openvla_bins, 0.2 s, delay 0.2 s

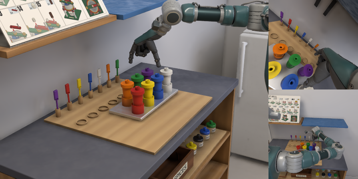R 38 -103 1478, 3 92 38, -89 -15 42, 70, tips 15 -11 123, 16 105 123, 6 43 76, -10 41 66, -21 39 59. Base. Camera 613, -2 -92 -38

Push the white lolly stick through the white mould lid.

120 127 127 130 127 134 173 128 134 130 127 122 130 128 128 128 128 128 128 128 128 128 128 128 128
